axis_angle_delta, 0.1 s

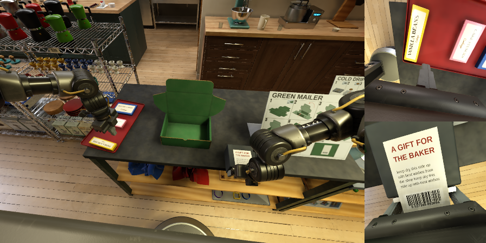R 376 -224 28, 25 0 -97, 0 -100 0, 93. L 509 384 73, 0 0 -100, 99 -17 0, 0. Base. Camera 127 8 655, 64 6 -77, 10 -100 0

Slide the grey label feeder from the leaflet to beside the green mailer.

right position: 2.5 0.0 0.0; rotation: 0.17 -0.92 0.34 0.5; gripper: 9.3
left position: 0.0 0.0 0.0
base: 0.0 0.0 0.0
